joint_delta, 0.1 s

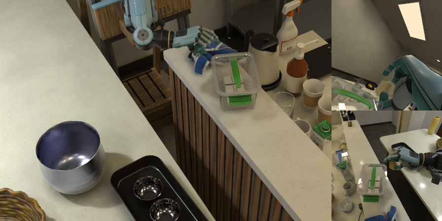R joints 20 17 -1 108 95 79 -128, 787 -35 243, 44 63 -64, 31 56 76, 27, tips 15 16 107, 21 72 125, 6 43 75, -10 40 66, -21 39 60. Torso joints 696. Camera 2006 -750 1425, -63 27 -73, 46 89 -7

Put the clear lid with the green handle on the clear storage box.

R503502500499501508503500t500500500i500500500m500500500r500500500l501500500
